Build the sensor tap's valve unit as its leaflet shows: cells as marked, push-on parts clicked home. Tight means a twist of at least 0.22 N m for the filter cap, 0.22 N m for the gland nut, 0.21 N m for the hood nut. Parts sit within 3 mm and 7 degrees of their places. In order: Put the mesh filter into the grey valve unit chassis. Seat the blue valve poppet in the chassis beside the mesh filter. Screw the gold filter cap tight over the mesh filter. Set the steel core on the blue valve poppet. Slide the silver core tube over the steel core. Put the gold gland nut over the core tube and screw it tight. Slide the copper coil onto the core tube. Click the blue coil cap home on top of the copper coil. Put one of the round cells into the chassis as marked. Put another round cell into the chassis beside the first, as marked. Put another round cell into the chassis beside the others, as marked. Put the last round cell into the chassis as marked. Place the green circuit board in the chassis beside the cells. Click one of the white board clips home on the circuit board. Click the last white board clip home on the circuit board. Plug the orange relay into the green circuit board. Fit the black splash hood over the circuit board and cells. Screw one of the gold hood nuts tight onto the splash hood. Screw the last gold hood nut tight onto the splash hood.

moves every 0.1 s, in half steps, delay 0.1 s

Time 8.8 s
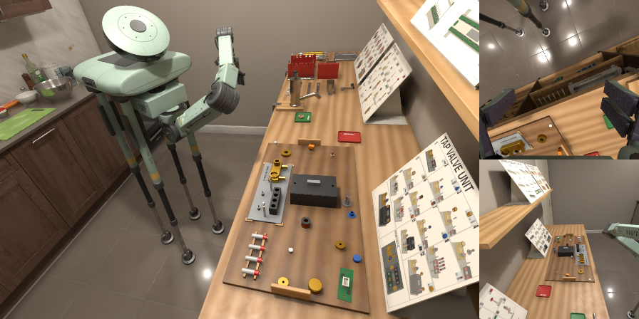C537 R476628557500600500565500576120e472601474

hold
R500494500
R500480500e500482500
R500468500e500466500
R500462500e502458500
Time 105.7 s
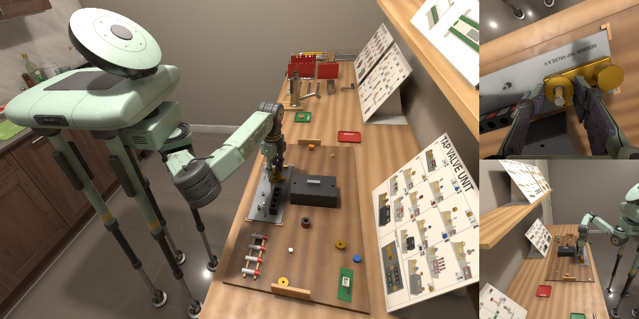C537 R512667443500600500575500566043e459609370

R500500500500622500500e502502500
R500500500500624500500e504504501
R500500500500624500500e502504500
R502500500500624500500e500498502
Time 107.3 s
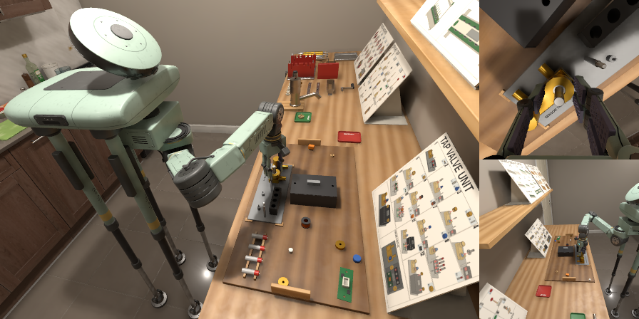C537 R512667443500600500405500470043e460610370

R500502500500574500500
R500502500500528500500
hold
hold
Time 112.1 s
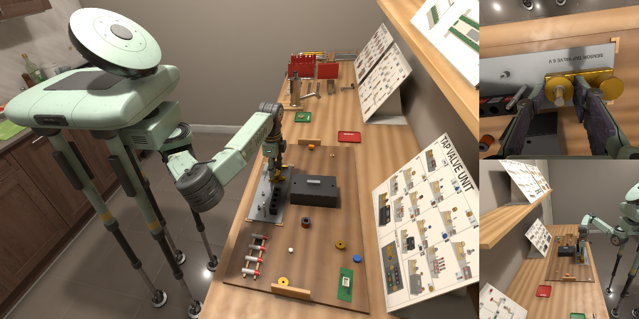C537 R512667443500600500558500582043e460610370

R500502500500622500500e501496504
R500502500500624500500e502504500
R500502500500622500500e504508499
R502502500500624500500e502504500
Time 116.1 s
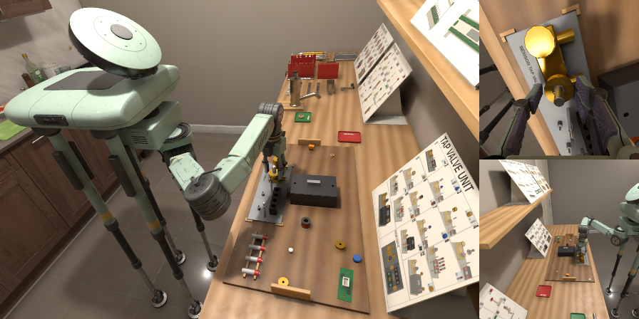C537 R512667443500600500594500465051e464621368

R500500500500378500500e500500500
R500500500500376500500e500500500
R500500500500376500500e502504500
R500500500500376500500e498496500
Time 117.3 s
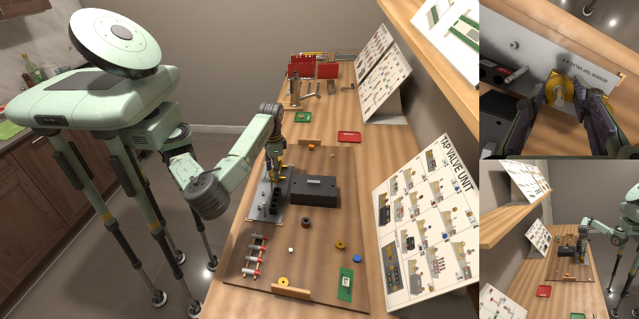C537 R512667443500600500482500598044e464620368

hold
R500500500500508500500
R500500500500550500500
R500500500500594500500e481452506
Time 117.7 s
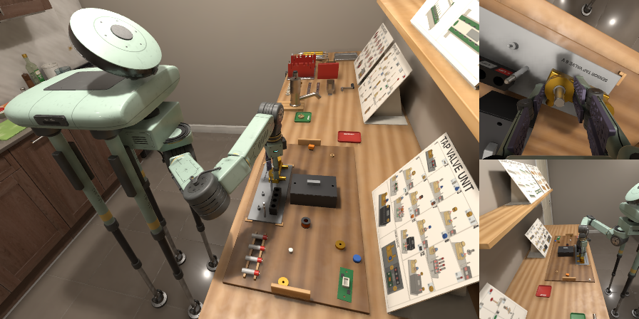C537 R512667443500600500497500600043e463618369

R500500500500614500490
R500500500500620500500e485462507
R500500500500622500500e493478508
R500500500500620500500e500500502
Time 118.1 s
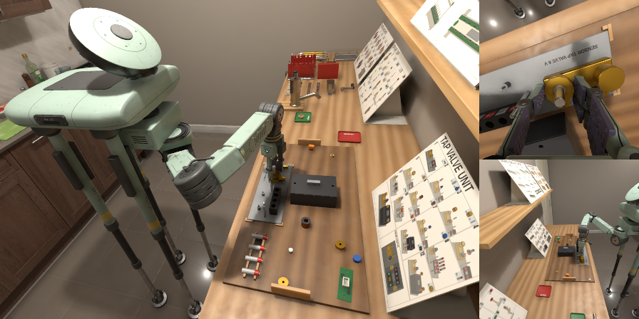C537 R512667443500600500573500569043e460610370

R500500500500622500500e501496504
R500500500500624500500e502502500
R500500500500624500500e502500502
R502500500500620500500e500498502
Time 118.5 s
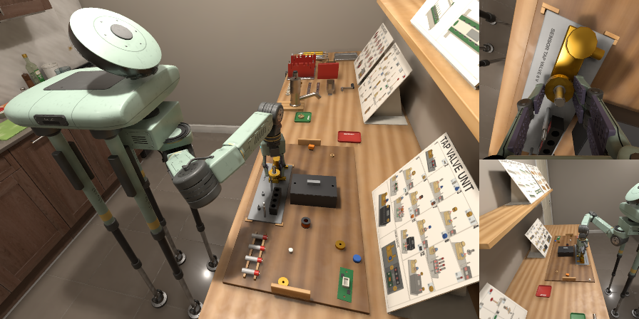C537 R512667443500600500599500486043e460610370

R502500500500620500500e502502500
R502500500500624500500e498494502
R502500500500624500500e502502500
R502500500500622500500e500498500
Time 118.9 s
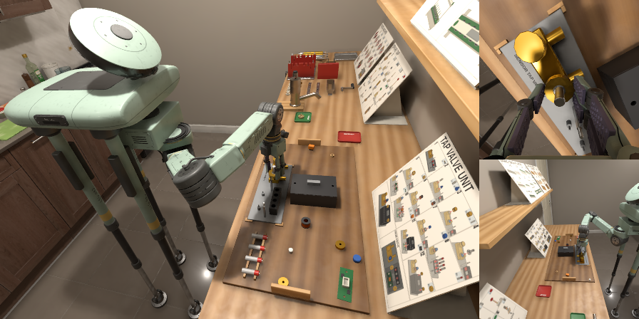C537 R512667443500600500553500415043e460610370

R500500500500622500500e500500500
R500500500500620500500e500502498
R500500500500610500500e500502498
R500500500500592500500e496490501
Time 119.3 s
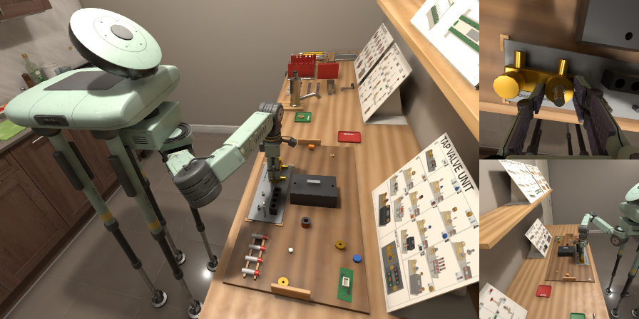C537 R512667443500600500472500404043e460610370

R500500500500578500500e500502498
R500500498500558500500e502508498
R500500498500536500500
hold
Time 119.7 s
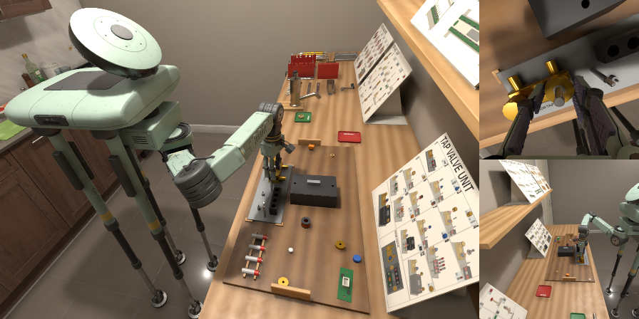C537 R512667443500600500435500424043e460610370

hold
hold
R500500500500502500510
R500500500500502500508
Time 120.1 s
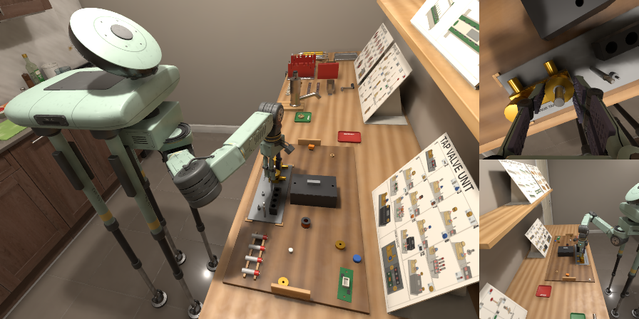C537 R512667443500600500434500425044e460610370

hold
hold
R500488500
R500464500
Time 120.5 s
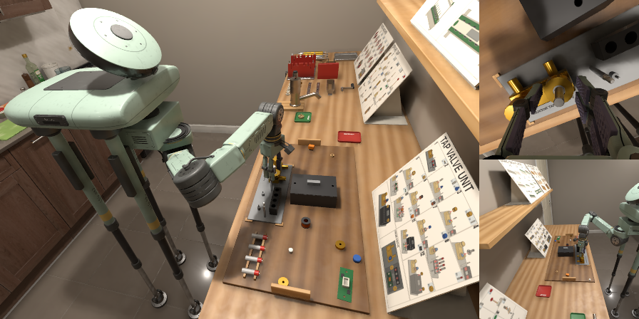C537 R512666443500600500433500426051e460609370

R504436489500494500493
R510416469500484500500
R521426438500470500500e483510489
R534466403500450500500
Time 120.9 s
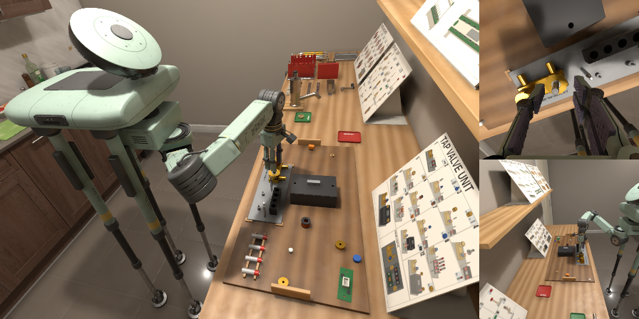C537 R514651437501600500442500419044e456607370

R543500378500436502500e467544470
R545518367498432502500e460528476
R545522369498432498500e460510484
R546526365498430498500e465502489
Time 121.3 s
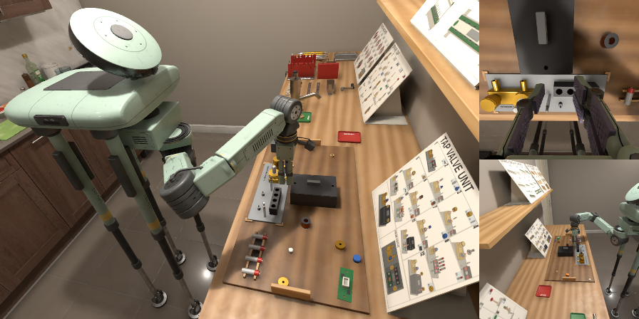C537 R524653411500600501485501401044e449614365

R542538374498436498500e476506491
R535560396498448498500e489530488
R523570427498462498500e495542487
R513562458498478500500
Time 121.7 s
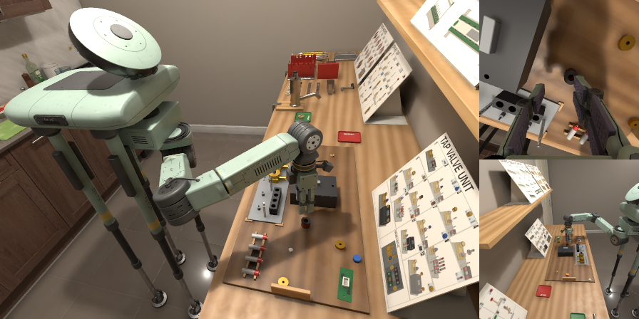C537 R531663389500600501523501403044e446619362

R506540482498490498500
R503520493
hold
R500500500500500500500
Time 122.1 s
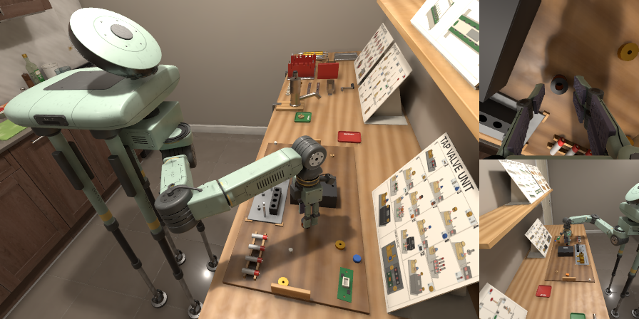C537 R531669387500600500527500404044e446622362

hold
R500506500
R502516500
R502524500
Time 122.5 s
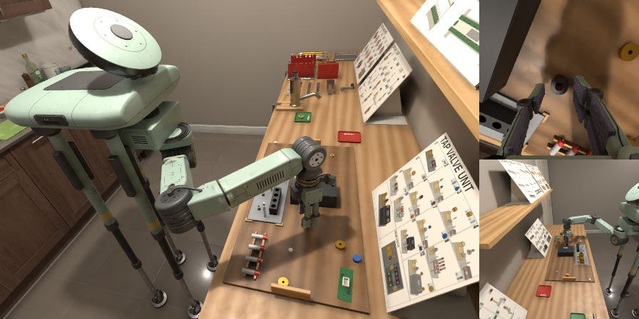C537 R532670387500600500527500404044e446623361

R500526502
R498520502
hold
hold
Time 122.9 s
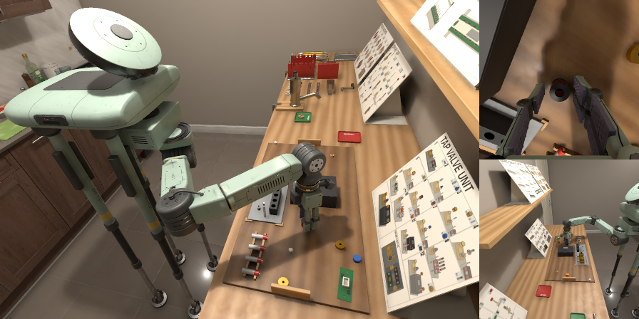C537 R532674387500600500528500404044e446625361

R500500500500500500480
hold
hold
hold
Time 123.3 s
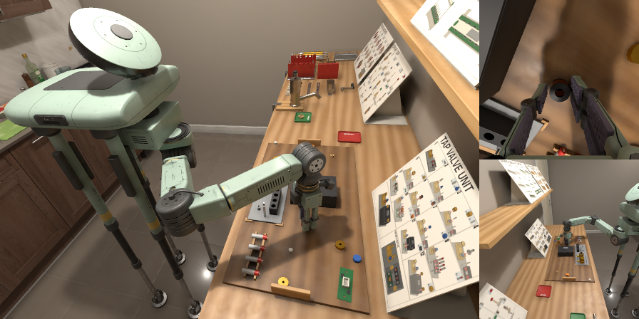C537 R532674387500600500528500404028e446625361

hold
hold
hold
hold
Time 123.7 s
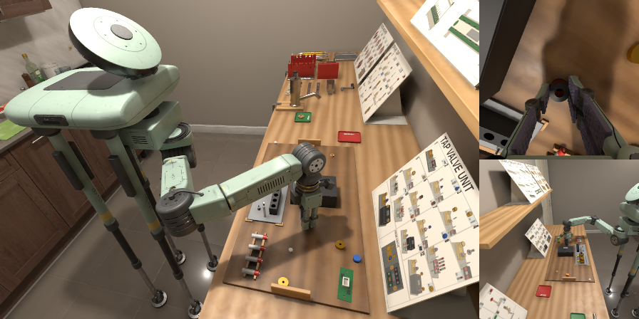C537 R532674387500600500528500404028e446625361

R497482507500496500500
R494462518500490500500
R488438537500480500500
R481424555500470500500
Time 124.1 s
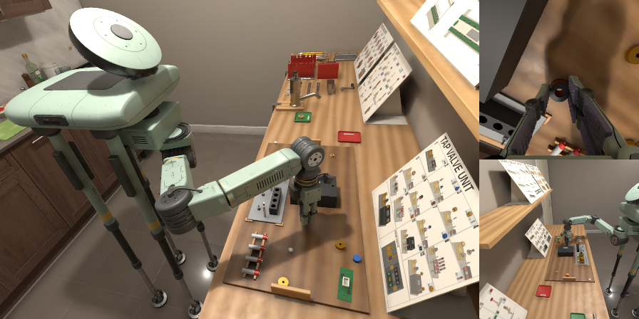C537 R530667391500600500535500406028e446621362

R474422577500460500500
R467434593500452502500
R463462604500446502500
R462482615502442502500
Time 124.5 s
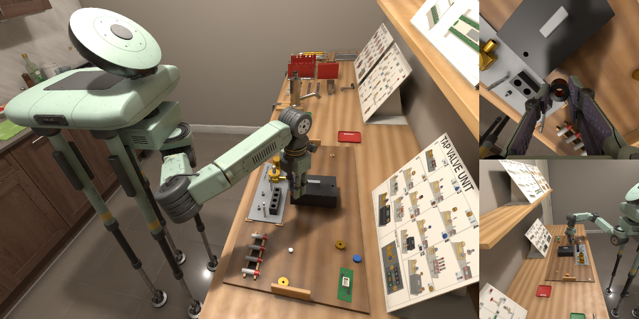C537 R524654410501600499563499423028e449615364

R459492622502438502500e529470520
R458494618500438502500e534466523
R462494607500444502500e542480522
R469496593502454502500
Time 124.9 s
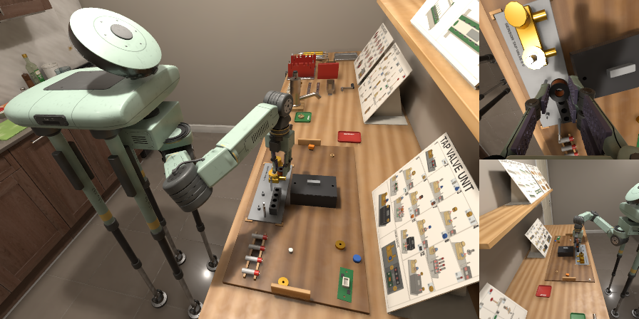C537 R515652434500600499590499457028e456610369

R479506564502468502500
R486514540502480500500
R495512515502492500500
R499504504
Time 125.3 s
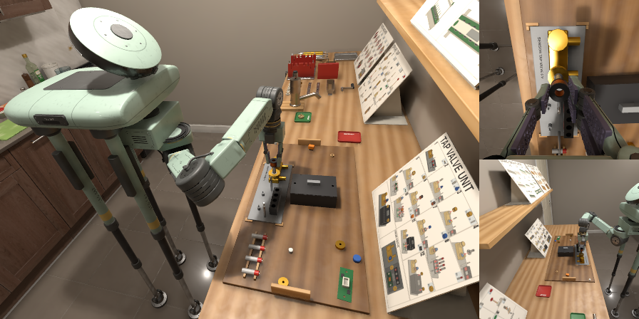C537 R512654443500600500596499472028e462610371

hold
hold
hold
R500504500
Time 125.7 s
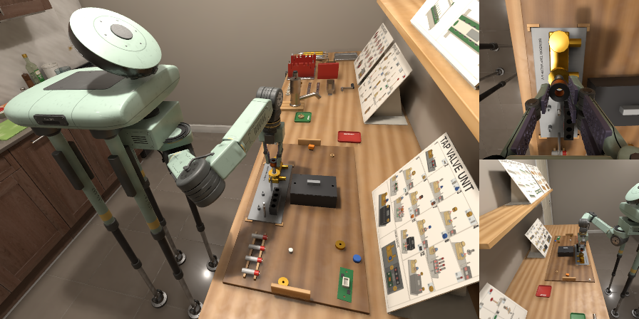C537 R512654443500600500596500472028e462610371

R502510500
R502512500
R500512500
R500510500
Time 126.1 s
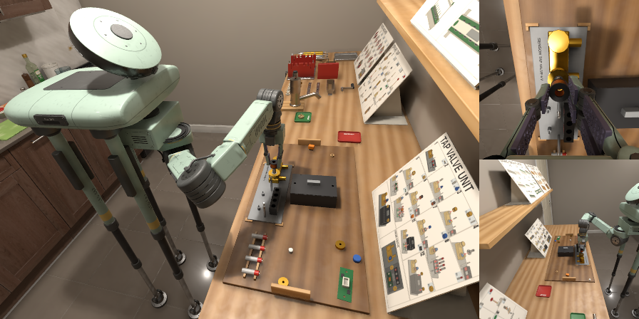C537 R512656443500600500596500472028e462611370

R500512500
R500510500
R500510500
R500510500
